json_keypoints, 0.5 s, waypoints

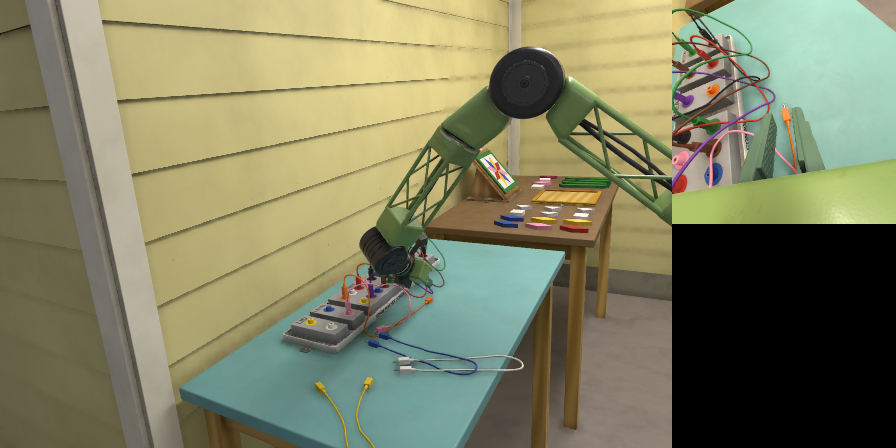R 866 -81 890, -7 -78 -62, -99 12 -4, 22. Base. Camera 356 1053 1400, 55 -80 -26, -83 -55 -8
{"arm": {"points": [874.3, 12.3, 964.5, 887.2, -83.6, 890.5, 845.8, -78.8, 888.9]}, "base": [0.0, 0.0, 0.000]}

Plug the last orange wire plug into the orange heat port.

{"arm": {"points": [874.5, 17.6, 939.5, 886.8, -82.2, 870.7, 845.3, -78.7, 870.9]}, "base": [0.0, -0.4, 0.000]}
